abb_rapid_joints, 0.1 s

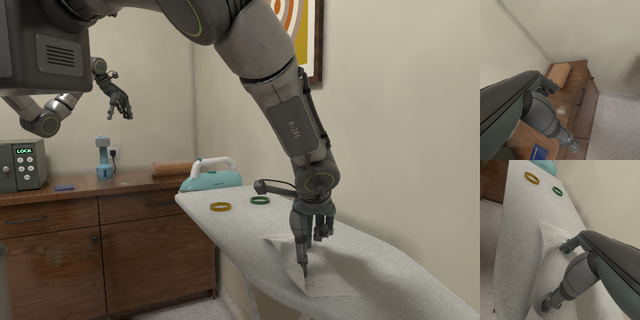R joints -48 64 91 128 -18 -77, 180 -686 896, 2 0 -100, 99 15 2, 114, tips 17 -13 147, 29 123 149, 7 124 149, -12 48 79, -25 47 71. L joints 42 18 102 15 -105 14, 729 266 1195, 0 0 -100, -100 0 0, 114, tips 18 13 147, 25 -124 148, 5 -124 149, -15 -125 145, -33 -123 122. Torso joints 941. Camera -483 -795 1205, 92 35 -15, 35 -93 -1
T_ROB_R: MoveAbsJ [-48.1,64.3,91.5,128.2,-17.8,-76.8], vmax, fine, tool0;
T_ROB_R: g_MoveTo 114.2;
T_ROB_R: Set_thumb [17.3,-12.9,146.8];
T_ROB_R: Set_index [28.5,123.2,148.8];
T_ROB_R: Set_middle [7.5,124.0,148.9];
T_ROB_R: Set_ring [-11.6,47.9,78.5];
T_ROB_R: Set_little [-25.1,46.7,71.1];
T_ROB_L: MoveAbsJ [41.7,17.7,101.7,14.6,-104.8,14.3], vmax, fine, tool0;
T_ROB_L: g_MoveTo 114.2;
T_ROB_L: Set_thumb [17.9,12.6,147.0];
T_ROB_L: Set_index [25.1,-124.1,148.4];
T_ROB_L: Set_middle [4.8,-124.5,149.1];
T_ROB_L: Set_ring [-14.9,-125.3,144.6];
T_ROB_L: Set_little [-33.4,-123.0,122.4];
Set_torso [940.7];

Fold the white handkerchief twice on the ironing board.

T_ROB_R: MoveAbsJ [-48.6,63.1,95.5,109.6,-12.5,-54.4], vmax, fine, tool0;
T_ROB_R: Set_thumb [19.6,-11.2,147.3];
T_ROB_R: Set_index [28.5,124.5,149.1];
T_ROB_R: Set_middle [8.4,127.7,148.9];
T_ROB_R: Set_ring [-11.7,48.0,78.5];
T_ROB_R: Set_little [-25.1,46.8,70.3];
T_ROB_L: MoveAbsJ [41.8,17.6,101.7,14.5,-104.8,14.2], vmax, fine, tool0;
